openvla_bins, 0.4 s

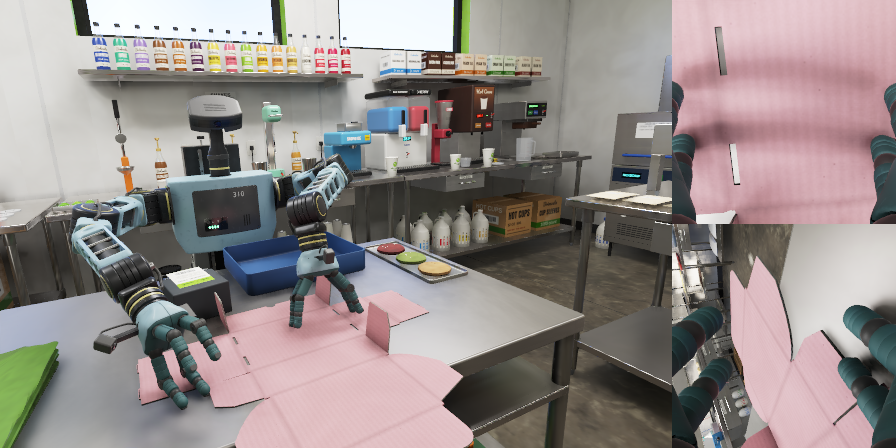R -201 220 568, 68 59 -44, -34 78 52, 69, tips 19 -43 131, 19 42 131, -19 44 131, -19 -43 131. L -21 184 806, 19 98 -11, -92 13 -37, 112, tips 19 66 131, 19 -67 131, -19 -67 130, -19 67 131. Base. Camera 390, -5 -97 -24

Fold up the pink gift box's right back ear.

132 107 126 129 128 129 158 128 128 128 128 128 128 128 128 128 128 128 128 128 128 128 128 128 128 255 128 128 128 128 128 128 128 129 129 128 128 129 128 128 128
